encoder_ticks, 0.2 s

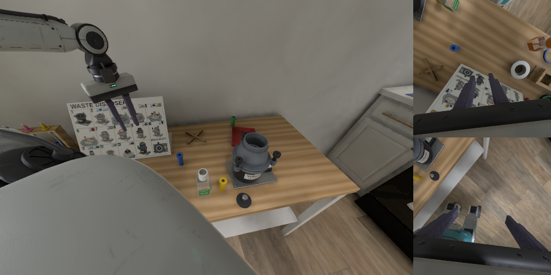R joints 139 51 -103 121 -51 97 -111, 314 -201 355, 0 0 -100, 0 -100 0, 128. L joints 44 131 -50 114 117 -80 -99, 220 550 260, 1 0 -100, -100 0 -1, 35. Torso joints 369. Base. Head 45 42. Camera 129 59 565, 53 52 -67, 71 -71 0
3625,2633,875,3428,1463,3149,781,128,2548,3535,1477,3340,3376,1136,924,35,369,0,0,2048,2558,2525

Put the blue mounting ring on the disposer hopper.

3626,2634,875,3429,1463,3148,781,128,2546,3534,1479,3341,3375,1135,925,35,369,0,0,2130,2558,2525
